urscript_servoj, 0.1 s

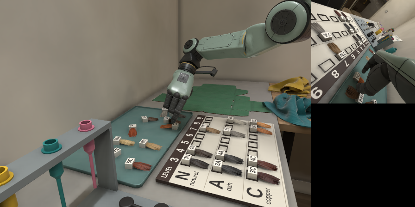R joints -43 27 55 38 -94 -133, 371 446 850, 5 28 -96, -98 19 0, 23, tips 20 27 149, 20 85 150, 8 53 89, -14 48 79. Torso joints 788. Base. Camera -369 423 1149, 94 12 -32, 12 -99 -3
servoj([-0.7510, 0.4741, 0.9645, 0.6718, -1.6406, -2.3204])
rq_move(204)
set_thumb([0.020, 0.027, 0.149])
set_index([0.020, 0.085, 0.150])
set_middle([0.008, 0.053, 0.089])
set_ring([-0.014, 0.048, 0.079])
set_torso([0.788])
set_base([0.000, 0.000, 0.0000])

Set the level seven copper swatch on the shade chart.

servoj([-0.7501, 0.4835, 0.9377, 0.6812, -1.6278, -2.3439])
set_middle([0.008, 0.052, 0.089])
set_ring([-0.014, 0.048, 0.080])
